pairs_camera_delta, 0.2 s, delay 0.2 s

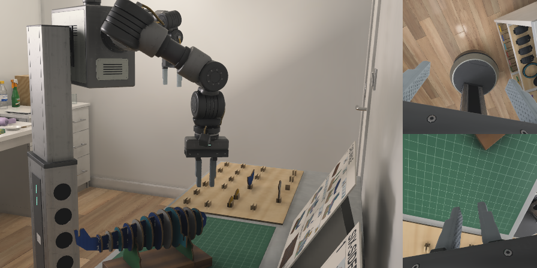R 10 128 1188, -3 98 20, -99 0 -15, 24. L -136 -236 2061, -3 98 20, 59 18 -79, 110. Base. Camera 515, 3 -98 -20

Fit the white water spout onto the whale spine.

R: position x=+70 y=-7 z=+75 rotation rx=-0.2 ry=+7.3 rz=+1.3 | L: position x=+0 y=+0 z=+0 | base forward=+0 left=+0 turn_left=+0.0
